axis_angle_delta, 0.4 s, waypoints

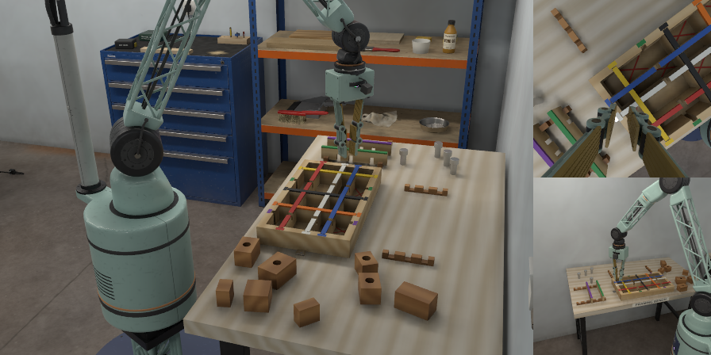R 557 -326 956, -2 -2 -100, -94 33 1, 24. Base. Camera -787 -1360 1682, 62 65 -44, 71 -71 -4

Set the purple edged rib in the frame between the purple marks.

position: 9.7 6.3 -0.1; rotation: 0.04 -0.03 1.00 27.9
base: 0.0 0.0 0.0
